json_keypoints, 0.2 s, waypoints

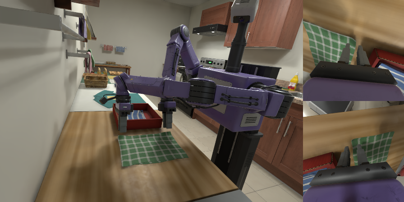R 346 -29 44, -1 33 -94, -6 94 33, 24. L 577 -22 45, 0 20 -98, 6 -98 -20, 24. Base. Camera 689 623 393, -33 -90 -30, -94 31 11
{"right": {"points": [347.1, -68.7, 157.0, 347.7, -49.6, 36.4, 345.2, -7.8, 51.2]}, "left": {"points": [577.0, -46.2, 162.9, 578.2, -43.5, 40.9, 575.7, -0.2, 49.9]}, "base": [0.0, 0.0, 0.000]}

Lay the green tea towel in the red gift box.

{"right": {"points": [352.4, -63.6, 178.5, 354.5, -49.0, 57.3, 347.2, -7.2, 70.4]}, "left": {"points": [574.6, -33.9, 181.4, 577.4, -33.9, 59.4, 570.3, 9.2, 67.3]}, "base": [0.0, 0.0, -0.001]}
